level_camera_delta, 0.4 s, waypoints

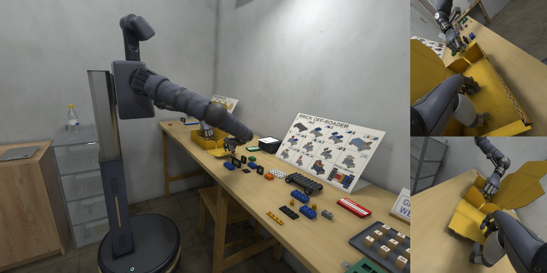R 151 462 1051, -8 97 22, -38 -23 90, 20, tips 17 23 106, 17 73 107, 6 44 74, -10 40 66, -21 39 59. L 10 460 1305, 1 100 0, -51 0 86, 56, tips 16 -12 124, 21 -83 125, 4 -83 125, -13 -86 122, -28 -88 109. Base. Camera 477, 1 32 95, 100 -3 0

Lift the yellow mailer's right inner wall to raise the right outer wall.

R490508525506500503502t500499500i499500500m500500500r500500500l500500500 L497522503499500501505t499503501i500498500m500498500r500500500l500500500 B500500500
